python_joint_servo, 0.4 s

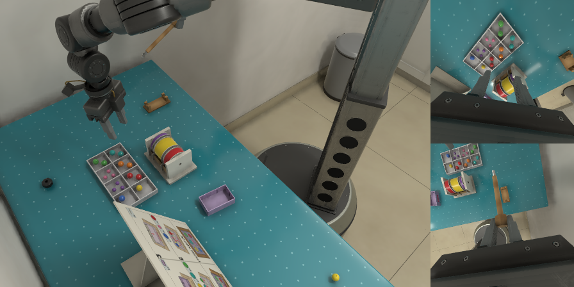R joints 85 -12 -95 81 -70 -15 -58, 474 159 1074, 16 27 -95, 85 -52 0, 22. L joints 84 48 -121 69 -62 11 -65, 506 499 951, -12 0 -99, 2 -100 0, 49. Torso joints 918. Base. Camera 24 1030 1692, 23 -59 -77, -94 -35 0
right.servo_j([1.482, -0.213, -1.663, 1.419, -1.214, -0.253, -1.004])
right.gripper.move(0.022)
left.servo_j([1.474, 0.833, -2.117, 1.213, -1.079, 0.194, -1.128])
left.gripper.move(0.049)
torso.move(0.918)
base.move(0.000, 0.000, 0.000)

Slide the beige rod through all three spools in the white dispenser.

right.servo_j([1.485, -0.212, -1.660, 1.423, -1.219, -0.250, -1.000])
right.gripper.move(0.000)
left.servo_j([1.472, 0.981, -1.991, 1.320, -0.889, -0.100, -0.850])
